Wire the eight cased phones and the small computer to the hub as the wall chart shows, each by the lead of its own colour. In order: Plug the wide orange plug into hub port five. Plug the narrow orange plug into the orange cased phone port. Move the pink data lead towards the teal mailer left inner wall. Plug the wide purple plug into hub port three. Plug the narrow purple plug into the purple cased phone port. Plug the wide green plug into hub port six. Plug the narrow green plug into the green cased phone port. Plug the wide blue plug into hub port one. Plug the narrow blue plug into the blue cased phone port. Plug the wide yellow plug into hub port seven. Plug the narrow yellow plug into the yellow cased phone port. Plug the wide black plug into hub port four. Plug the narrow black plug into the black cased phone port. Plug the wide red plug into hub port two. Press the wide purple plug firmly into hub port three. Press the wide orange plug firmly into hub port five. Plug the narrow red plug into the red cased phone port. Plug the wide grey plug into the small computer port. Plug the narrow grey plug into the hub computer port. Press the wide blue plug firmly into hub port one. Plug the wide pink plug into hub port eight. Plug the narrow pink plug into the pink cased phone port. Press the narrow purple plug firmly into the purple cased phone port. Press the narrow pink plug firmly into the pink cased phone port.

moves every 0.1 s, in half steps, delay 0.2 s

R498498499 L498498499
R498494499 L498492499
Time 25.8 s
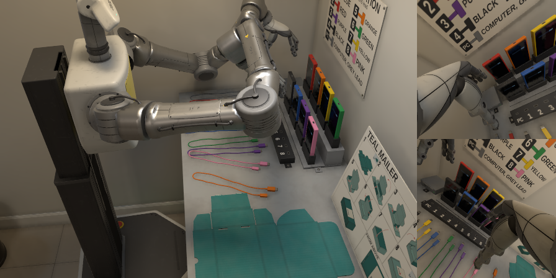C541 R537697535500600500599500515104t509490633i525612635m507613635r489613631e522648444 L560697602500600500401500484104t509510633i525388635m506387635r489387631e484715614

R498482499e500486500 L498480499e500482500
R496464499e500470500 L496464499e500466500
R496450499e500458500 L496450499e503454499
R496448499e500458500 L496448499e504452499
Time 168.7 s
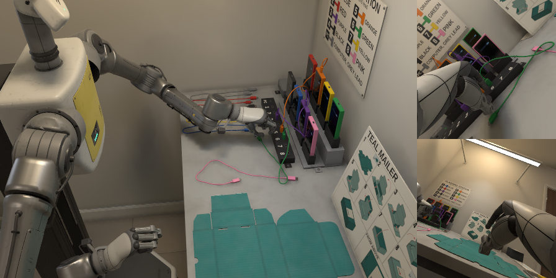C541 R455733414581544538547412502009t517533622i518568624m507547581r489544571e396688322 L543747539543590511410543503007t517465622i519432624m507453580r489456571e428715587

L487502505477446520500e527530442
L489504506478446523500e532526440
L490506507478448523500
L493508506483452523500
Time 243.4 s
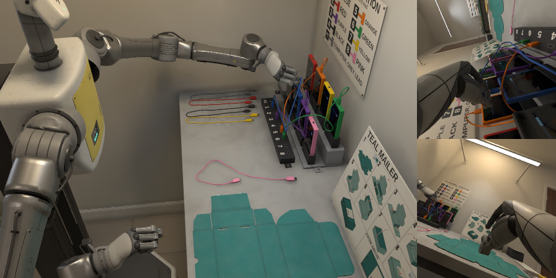C541 R456733414581545538547412502009t517533622i518568624m507547581r489544571e396688322 L575707568591539489507513599000t519453622i519439624m507451567r489454560e448685600

L496516500t504468479
L498520499t504468478
L498522499t504468478
L500522500t504468479
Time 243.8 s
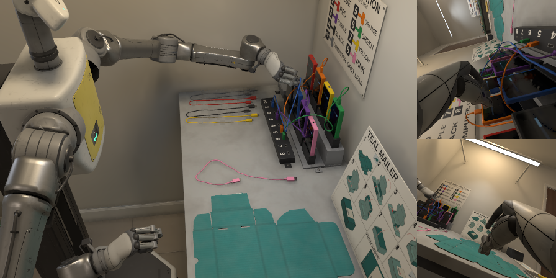C541 R455733414581544538547412502009t517533622i518568624m507547581r489544571e396688322 L575707568592537488507514599000t519453622i519439624m507451567r489454560e448686599

L500516500t504468479
Lt504468479
Lt504468479
Lt504468479
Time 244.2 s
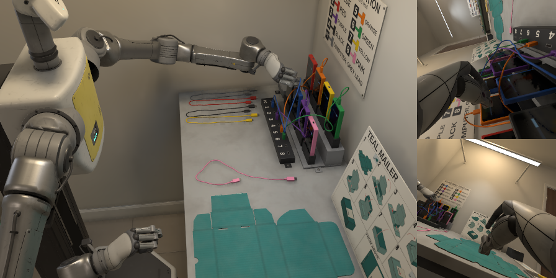C541 R455733413581544538547412502009t517533622i518568624m507547581r489544571e396688322 L575708568592537488507514599000t519453622i519439624m507451567r489454560e448687598

R499496502 Lt504469480i508534473
R499484502502500496500 L496508498t503478486i506526482m500501503r500501502
R499476502 L494500499t500497496i502508494m500502508r500501506
R500494500 L496498500t498512500i499494499r500503510
R498518499499500502500 Lt498514501i499491500
R496518498 Lt497514501i498489501m500500502r500501505
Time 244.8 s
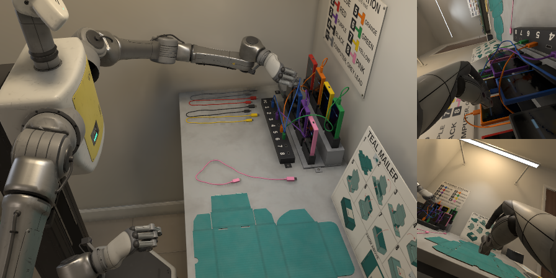C541 R456731414582543538546411502009t517533622i518568624m507547581r489544571e396687321 L574708567592538488507513599000t519454622i519440624m507452571r489455562e447687599

R496506500499500502500 Lt499507501i499495501m500500502r500500502
Lt500501500m499500505
L496496500i500501500
R500500500 L487492500
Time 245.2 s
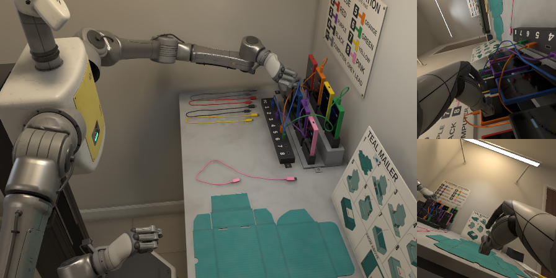C541 R456733414581544538547412502009t517533622i518568624m507547581r489544571e396688322 L574708568592538488507513599011t517469622i518430623m507453576r489457571e447686599

L477488502t500499500
L464486505509504500500i500501500
L458488505521510499500
L459492507534520498500
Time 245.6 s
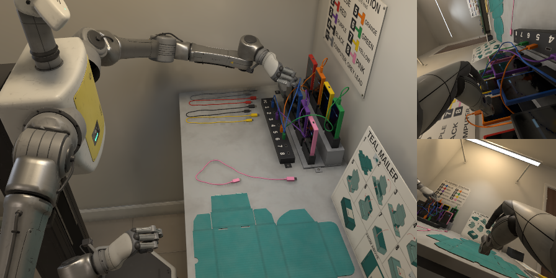C541 R456734414581544538547412502009t517533622i518568624m507547581r489544571e396688322 L572707568592538488507513599010t517468622i518430624m506453580r489457571e444686601

L464500507546526497500
L466508506549530499500
L467514504551532500500
L469518505552532502500
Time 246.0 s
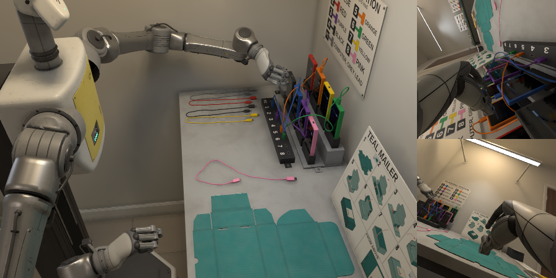C541 R456734414581544538547412502009t517533622i518568624m507547581r489544571e396688322 L564706569591539487519490598009t517467622i518431624m506453580r489457571e440677607

L470522504552532502500
L470524504550532501500
L470524508550532501500
L470524512549534503500
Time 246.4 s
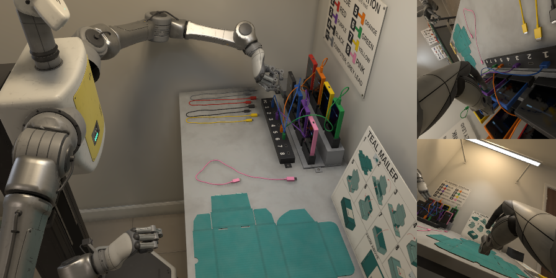C541 R456734414581544538547412502009t517533622i518568624m507547581r489544571e396688322 L557711570587546481542452577009t517467622i518431624m506453580r489457571e442665610

L470524512549534503500
L470526512549534503500
L470526517548534505500
L471526515548536505500
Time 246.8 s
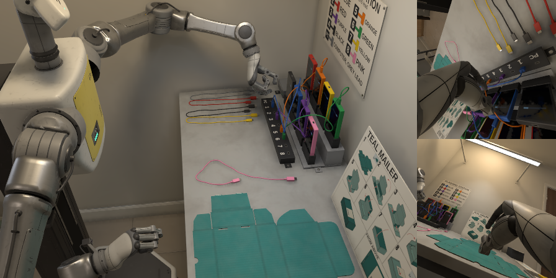C541 R456734414581544538547412502009t517533622i518568624m507547581r489544571e396688322 L551718573582554479557430543009t517467622i518431624m506453580r489457571e444657611

L472528513547536504500
L473528511547536504500
L473528510546538506500
L476528509546540506500
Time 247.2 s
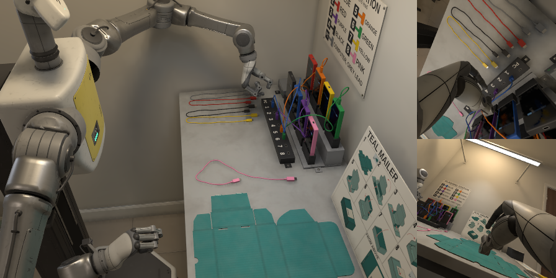C541 R456734414581544538547412502009t517533622i518568624m507547581r489544571e396688322 L545723576576562478564423506009t517467622i518431624m506453580r489457571e446653610

L477530507546538506500
L477530507544538505500
L478532505543540507500
L480532506543540507500
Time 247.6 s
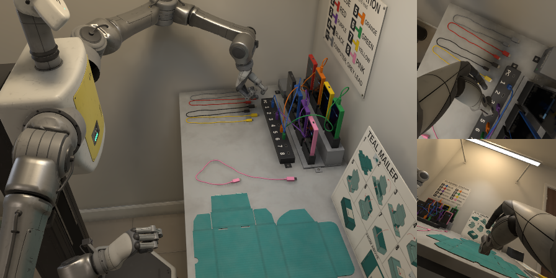C541 R456734414581544538547412502009t517533622i518568624m507547581r489544571e396688322 L539731578566572481561433458009t517467622i518431624m506453580r489457571e450649608

L481532507544540505500
L481532507544540505500
L482534505543540507500
L482534505543540507500
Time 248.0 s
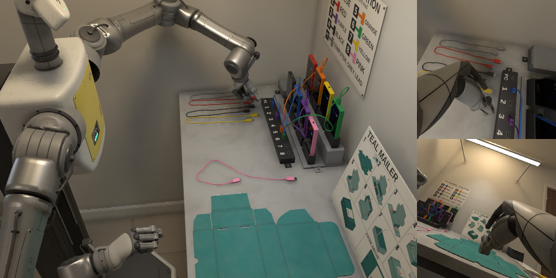C541 R456734414581544538547412502009t517533622i518568624m507547581r489544571e396688322 L536738580559579485547451427009t517467622i518431624m506453580r489457571e453649607

L483534503541540506500
L486532502538538504500
L488528501532532502500
L492522498524524500500
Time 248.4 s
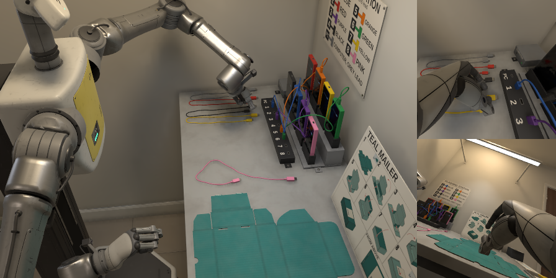C541 R456734414581544538547412502009t517533622i518568624m507547581r489544571e396688322 L532745582552585494523479405009t517467622i518431624m506453580r489457571e457651604

L494516499517518501500e515506487
L496508498510510502500
hold
hold
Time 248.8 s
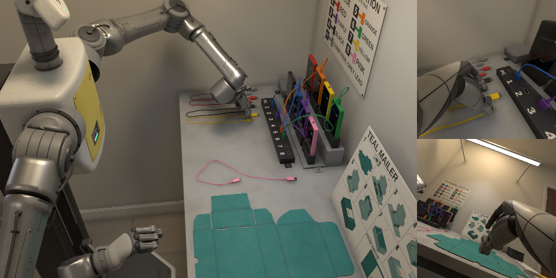C541 R456734414581544538547412502009t517533622i518568624m507547581r489544571e396688322 L531751582550587500502499400009t517467622i518431624m506453580r489457571e460653601

hold
hold
L516510503
L535524505500502500500
L530528503
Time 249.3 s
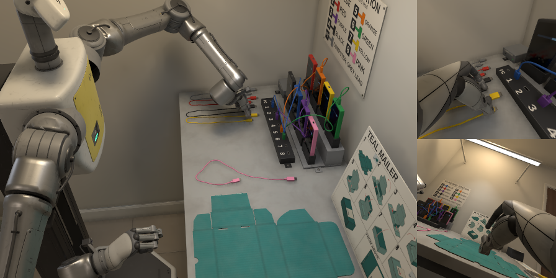C541 R456734414581544538547412502009t517533622i518568624m507547581r489544571e396688322 L531751582550587501502500400009t517467622i518431624m506453580r489457571e461654600

L513526501
L500522500
L498520499
L496516498
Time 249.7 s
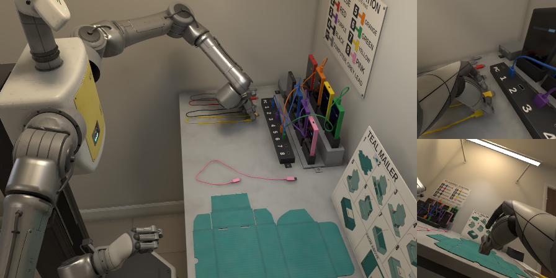C541 R456734414581545538547412502009t517533622i518568624m507547581r489544571e396688322 L536757583549587501501500400009t517467622i518431624m506453580r489457571e463657598

Lt500497500i500503500
L497516501t500492498i501509497m500500497r500500497
Lt501486496i502514494
L496514503500500500500t501487497i502512495m500500496r500500497
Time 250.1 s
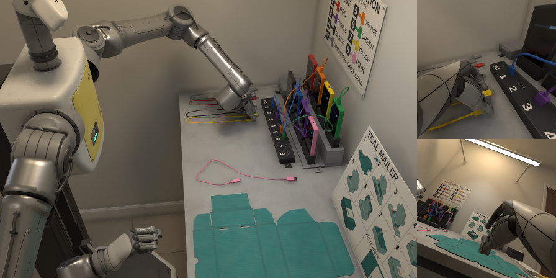C541 R455734413581544538547412502009t517533622i518568624m507547581r489544571e396688322 L536757582550587501502500400007t517466621i518431623m506453580r489457571e463658597

Lt501481494i503517492m500500497r500500497
Lt503471487i506526483m500500497r500500497
Lt503469486i506527482m500500497r500500497
Lt504468485i507528481m500500497r500499497
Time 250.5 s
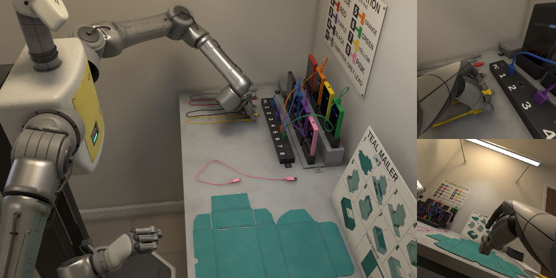C541 R456734413581544538547412502009t517533622i518568624m507547581r489544571e396688322 L536758582550587500502499400002t518463620i519436622m506453575r489457567e463658597

L497506505t504468485m500500497r500499497
L497492505t503468485m500500497r500499497
L497464505t504468484i507529480m500500497
L496428503t503471485i506528481m500499497r500499498
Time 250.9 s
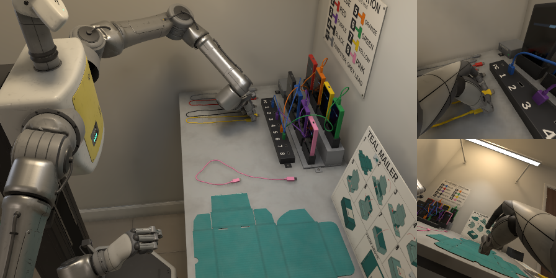C541 R456734413581544538547412502009t517533622i518568624m507547581r489544571e396688322 L536758582550587500502499400002t518462621i519436622m507453572r489456564e463658597

L496426500t502476488i505524485r500499498
L496458500t501480491i504520489m500499498r500499498
Lt502477489i504523486m500499499r500498499
Lt501481492i503519490m500499498r500498499
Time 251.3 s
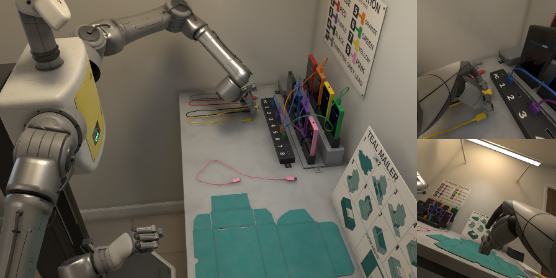C541 R456734414581544538547412502009t517533622i518568624m507547581r489544571e396688322 L536747583550587500502499400002t518462621i519435622m507452568r489455561e461651600

Lt500487495i502514493
Lt500487495m500499500
Lt501487495r500501500
L498498499t501486495
